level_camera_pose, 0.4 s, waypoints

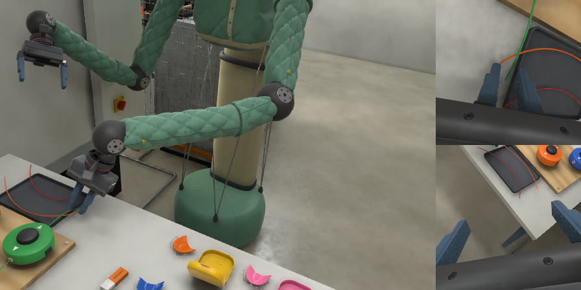R -502 433 1041, 24 64 -73, -76 -35 -55, 110. L -305 626 702, -41 89 -20, -89 -34 31, 22. Camera 1476, 4 51 86, 100 -8 0
R375608510524564427424465445110 L424657425459589480411466531022

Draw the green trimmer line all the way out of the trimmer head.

L423658425459589480411466532000
